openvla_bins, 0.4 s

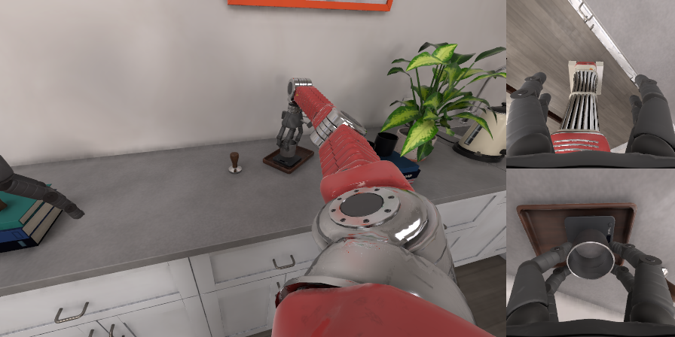R 153 -105 894, -7 80 60, -65 42 -63, 50, tips 19 -33 146, 18 33 146, -18 32 146, -18 -33 146. L -347 102 295, 0 83 55, 52 -47 71, 126, tips 18 74 147, 18 -74 147, -18 -74 147, -18 74 147. Camera 1406, 0 -83 -55

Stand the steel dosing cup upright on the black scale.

128 139 135 128 128 128 71 128 128 128 128 128 128 128 128 128 128 128 128 128 128 128 128 128 128 255 128 128 128 128 128 128 128 128 128 128 128 128
